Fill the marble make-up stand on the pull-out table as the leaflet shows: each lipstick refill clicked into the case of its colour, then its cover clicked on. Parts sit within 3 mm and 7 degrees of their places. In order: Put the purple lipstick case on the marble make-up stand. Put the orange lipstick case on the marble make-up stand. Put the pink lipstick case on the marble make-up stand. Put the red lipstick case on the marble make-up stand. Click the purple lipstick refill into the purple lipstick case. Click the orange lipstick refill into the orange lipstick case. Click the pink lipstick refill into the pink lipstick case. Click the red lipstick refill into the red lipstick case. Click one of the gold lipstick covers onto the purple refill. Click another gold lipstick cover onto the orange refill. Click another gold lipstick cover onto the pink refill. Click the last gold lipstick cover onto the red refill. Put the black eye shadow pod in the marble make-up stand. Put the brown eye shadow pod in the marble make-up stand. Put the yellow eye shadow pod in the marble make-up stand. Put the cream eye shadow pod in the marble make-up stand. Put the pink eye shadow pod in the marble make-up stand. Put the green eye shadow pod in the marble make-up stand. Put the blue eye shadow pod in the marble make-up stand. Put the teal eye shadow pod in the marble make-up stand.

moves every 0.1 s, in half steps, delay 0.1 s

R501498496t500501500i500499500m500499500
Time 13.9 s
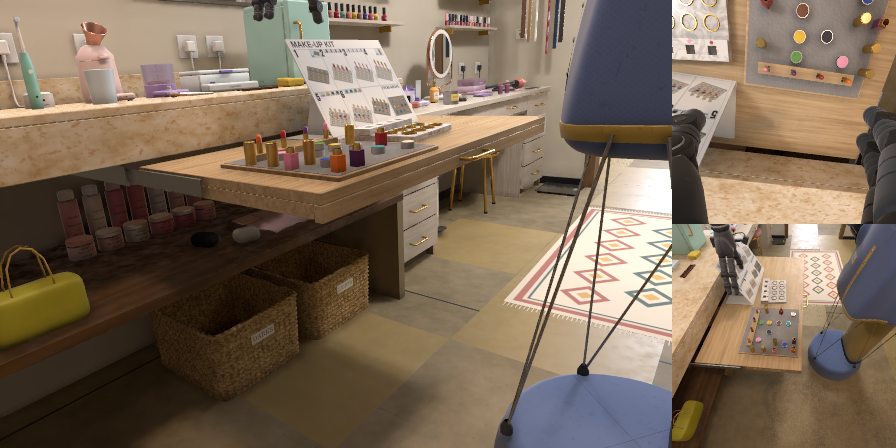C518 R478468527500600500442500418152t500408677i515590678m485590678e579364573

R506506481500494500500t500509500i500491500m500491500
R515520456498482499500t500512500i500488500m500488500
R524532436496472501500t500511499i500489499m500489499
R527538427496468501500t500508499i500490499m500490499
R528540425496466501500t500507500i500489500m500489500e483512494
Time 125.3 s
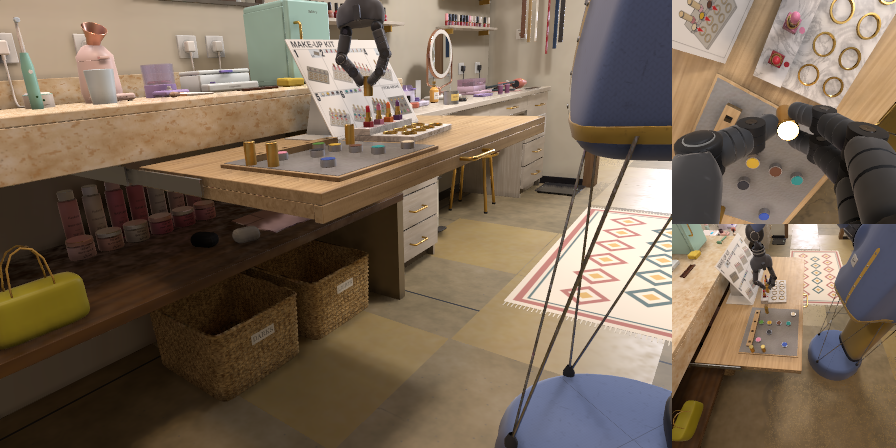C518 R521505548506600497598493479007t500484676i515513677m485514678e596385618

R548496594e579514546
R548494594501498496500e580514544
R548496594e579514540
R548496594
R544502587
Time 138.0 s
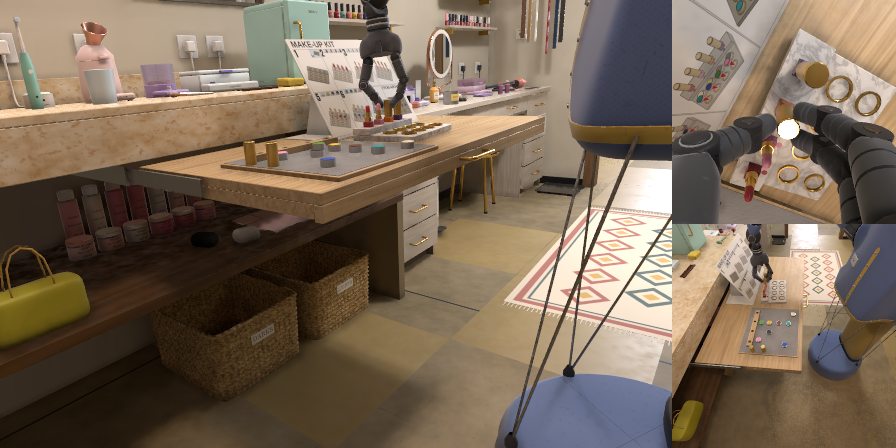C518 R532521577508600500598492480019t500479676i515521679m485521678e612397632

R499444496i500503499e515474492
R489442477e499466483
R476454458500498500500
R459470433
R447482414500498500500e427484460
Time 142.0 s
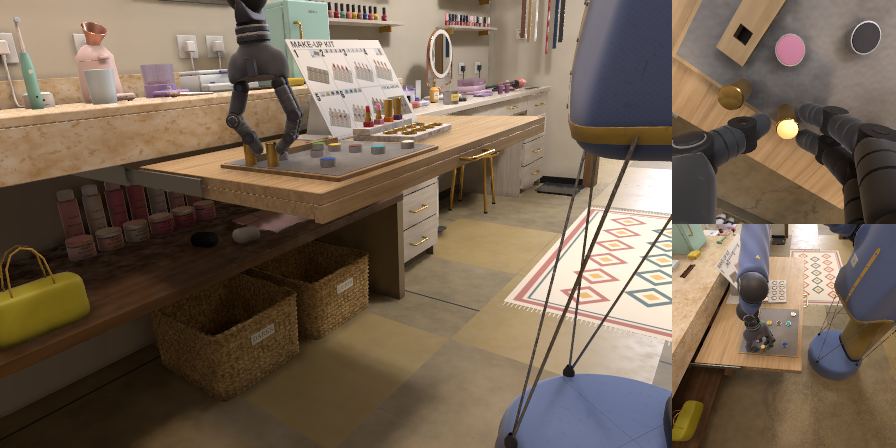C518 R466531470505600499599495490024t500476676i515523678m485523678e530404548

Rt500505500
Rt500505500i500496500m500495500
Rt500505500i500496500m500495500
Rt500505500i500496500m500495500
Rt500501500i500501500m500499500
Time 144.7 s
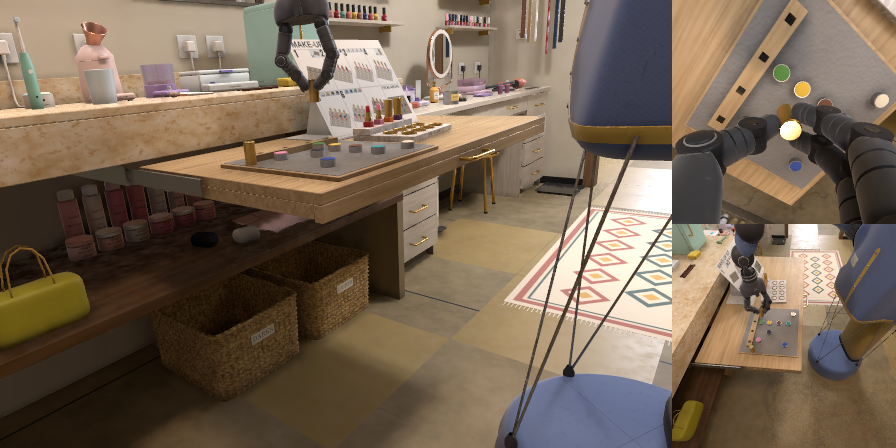C518 R491504511506600498599494491008t500486675i515516677m485516677e560384587

R556494584e562496565
R556494584499500496500e564498566
R556494584e565500562
R555496586e568502561
R555496586501498498500e571504560
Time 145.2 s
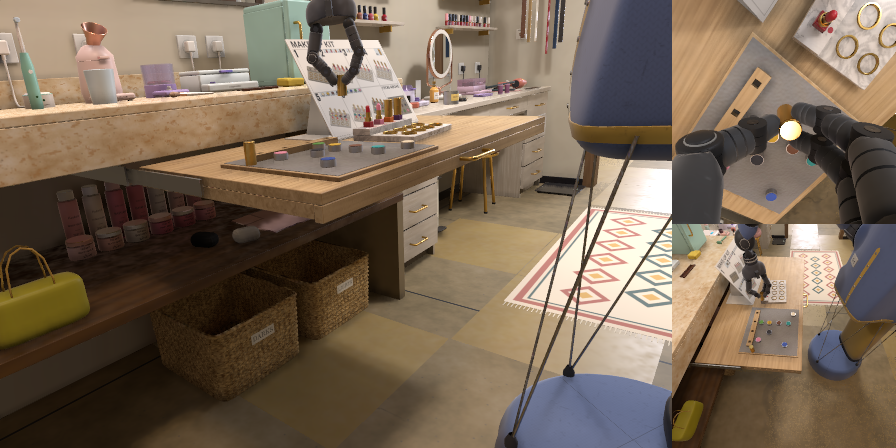C518 R506503535507600497599493491008t500486675i515516677m485516677e579383605

R555494586e572504556
R556494584e573506552
R556498584501500496500e574510550
R553504579e567514546
R544510570e558516541
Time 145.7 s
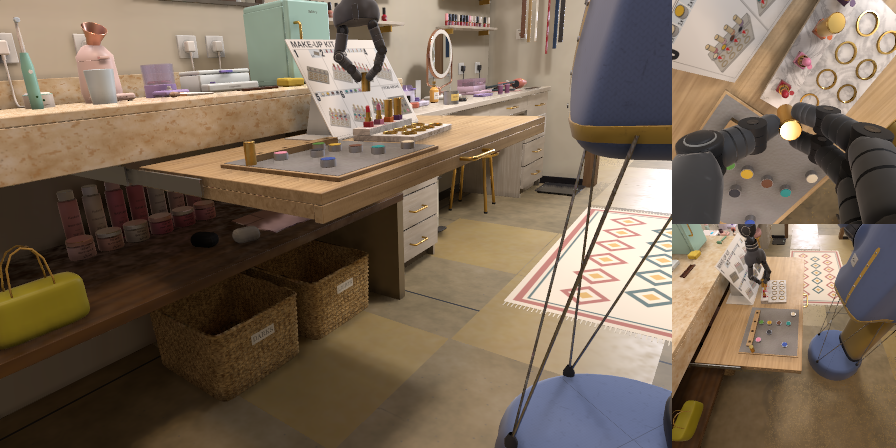C518 R520503559508600497599491492008t500486675i515516677m485516677e600385620

R530518548e535518529
R517522525t500522489i500481492m500479491e513518517
R506514506e502512507
R503504499
hold
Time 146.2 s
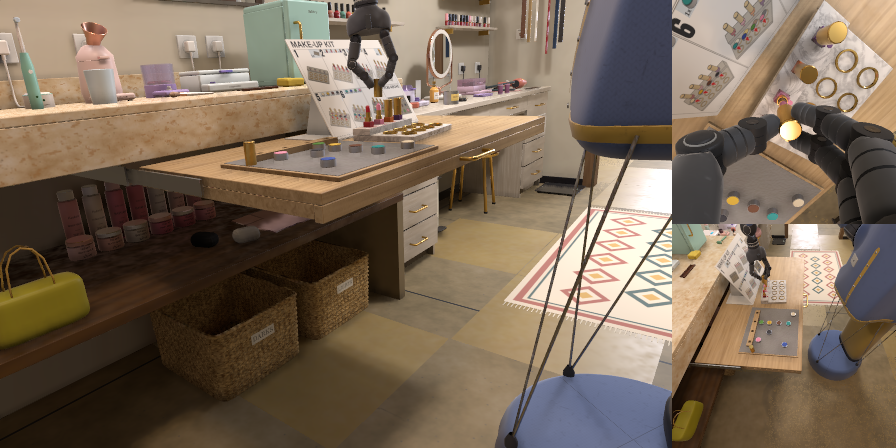C518 R525508566509600497599491492008t500486675i515516677m485516677e605388624

hold
R499516496
R497534495501500498500
R497542495
R499540496
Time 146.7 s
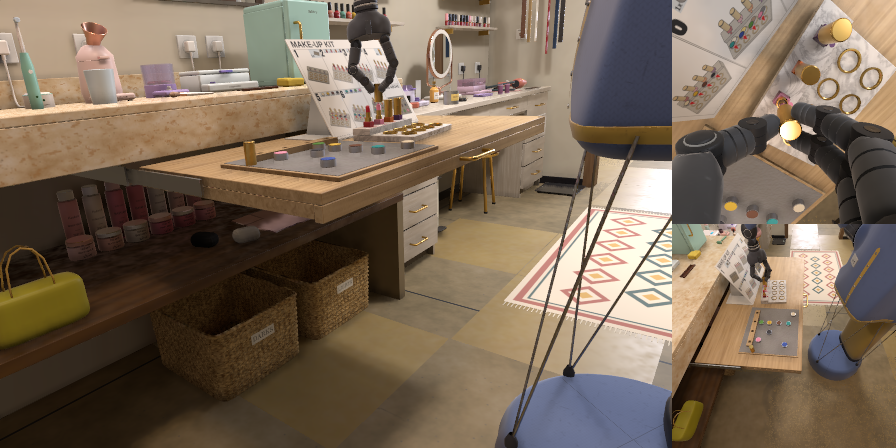C518 R524513566510599498599490492008t500486675i515516677m485516677e602391625

R503534497
R503524499e496514507
R501518496
R499514496
R501512498
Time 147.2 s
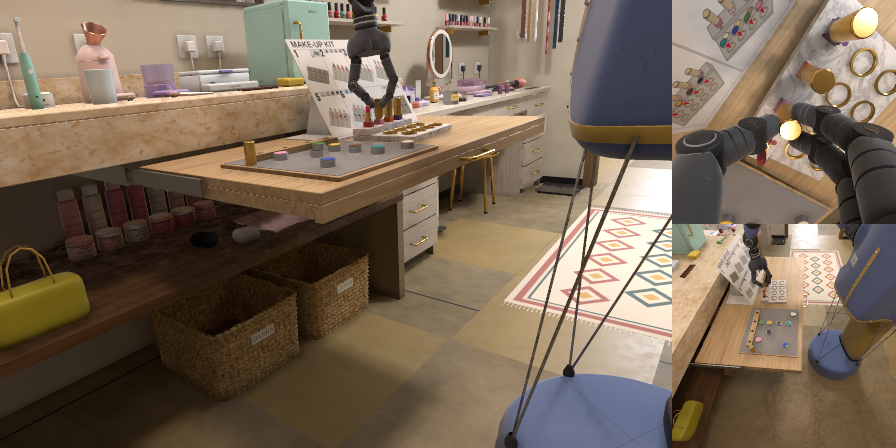C518 R525521566510599498599490492008t500486675i515516677m485516677e599395626

R501510498
R501510498
R501506498
R503492499
R503478497
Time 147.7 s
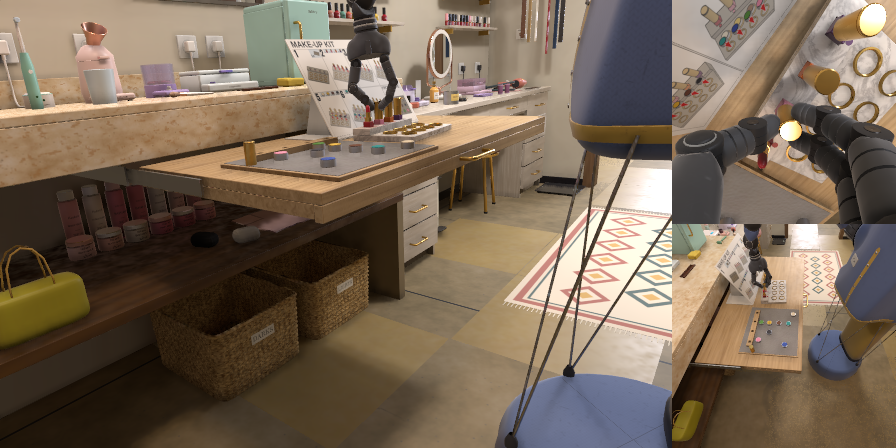C518 R524522566510599498599490492007t500486675i515516677m485515677e600395626

R501480496
hold
R501494498
R501496498
hold
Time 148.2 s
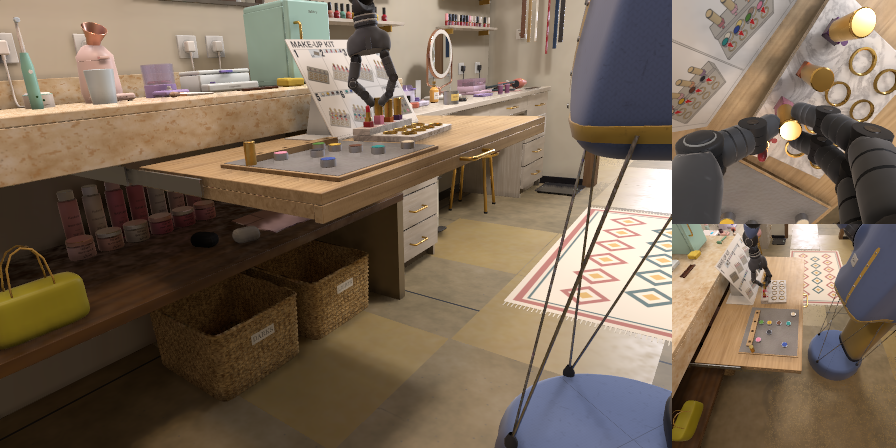C518 R524519566510600498599490492007t500486675i515516677m485515677e600394626

hold
R501506496t500518492i500485494m500483493
R501512496t500507498i500494498m500493498
R501508498t500499500i500501500m500501500
Rt500498500i500502500m500502500
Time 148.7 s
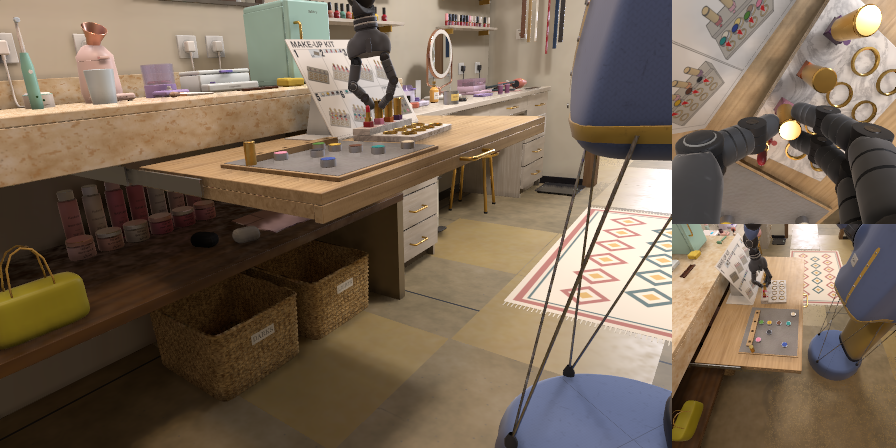C518 R524521566510599498599490492011t500484676i515517677m485517678e600395626

Rt500498499i500503500m500503499
R501492498t500497499i500504499m500503499
R501468498t500493500i500506500m500505500e511484498
R498444493i500506501m500505501e516468491
R488440479t500495501i500502501
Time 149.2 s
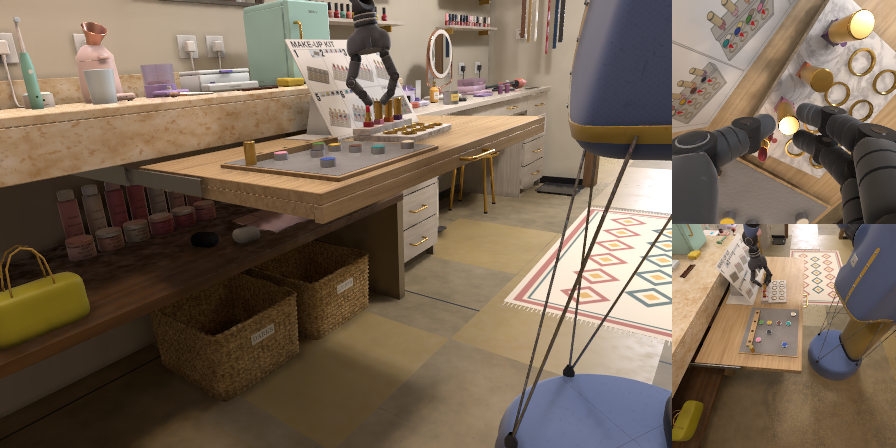C518 R524515566509600497599490492023t500477676i515523677m485522678e602391625

R472452463500500500500i500500501
R452470442
R440484423e429490455
R432494414499500502500e419494445
R430498413501500503500e419500445
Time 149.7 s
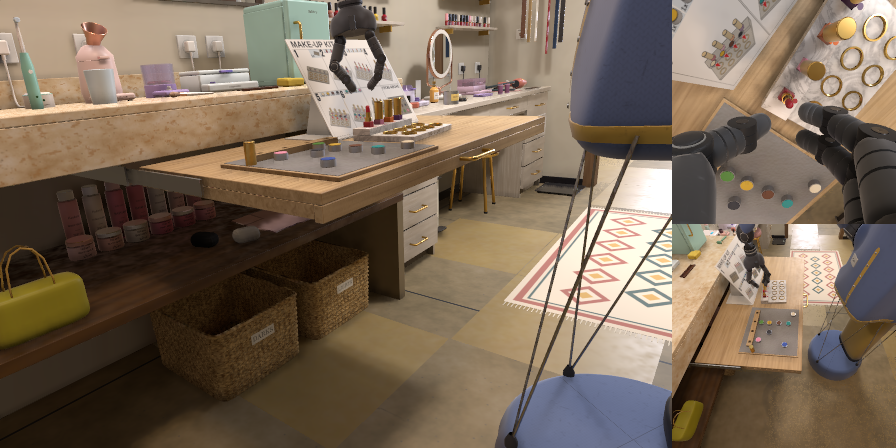C518 R509508547509600498599491492026t500475676i515523678m485524678e587386613

R434500414e420504443
R435502412501502503500e422508442
R433502412e424508438
R431502411499500504500e427510435
R431502411
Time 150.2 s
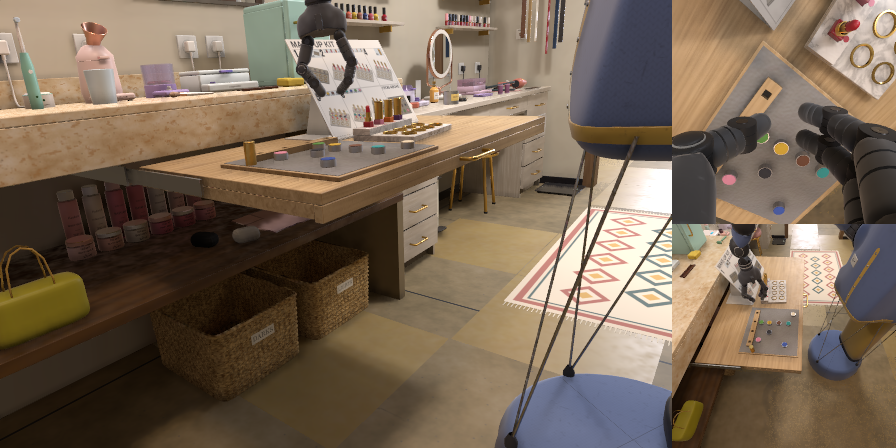C518 R492509526508600498599491492026t500475676i515523678m485524678e565387594

R432504414501500504500
R430502413
R431502411e436514421
R432502414501502503500e441512419
R433504412e442516415
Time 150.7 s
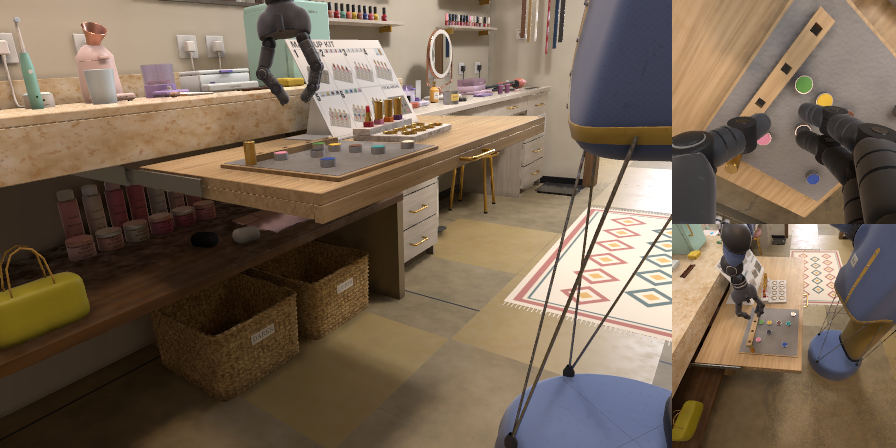C518 R471510500507600499599493491026t500475676i515523678m485524678e547390572

R432508414501500504500e445522414
R433512416e449526415
R440524423e451534420
R450536435e457538433
R469542460
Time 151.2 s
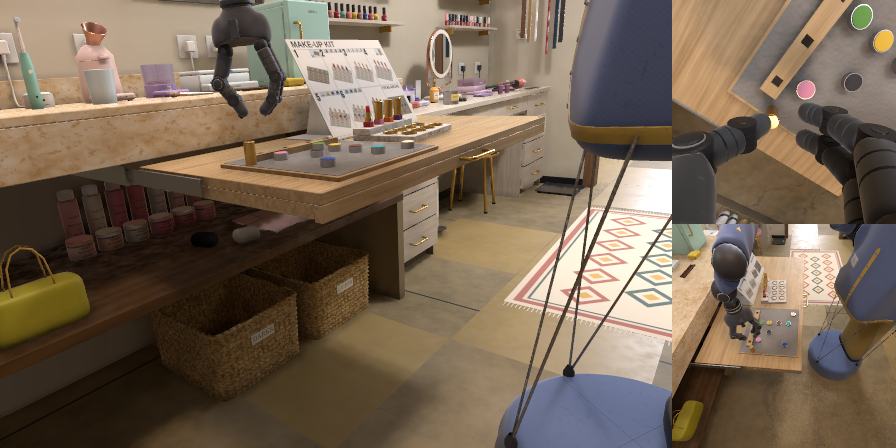C518 R455518479506600499599494491026t500475676i515523678m485524678e533397549

R487538483501502504500
R499520496
R503504499499500502500
hold
hold
